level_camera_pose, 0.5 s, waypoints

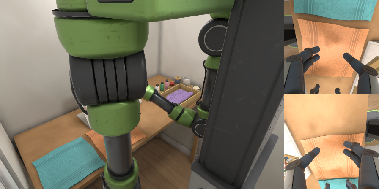R -72 592 789, -3 100 2, 62 3 -78, 60, tips 0 -39 146, 12 38 146, -12 38 147. L -188 591 685, -3 100 2, -68 -4 74, 60, tips 0 39 146, 12 -38 147, -12 -38 146. Base. Camera 677, -1 50 87, 100 2 0
R482648447497600502562503422060t500500500i500500500m500500500 L453648421497600502432496574060t500500500i500500500m500500500 B500500500

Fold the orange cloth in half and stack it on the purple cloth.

R474661443500600499565499424060m500501500 L444660417500600499434501575060
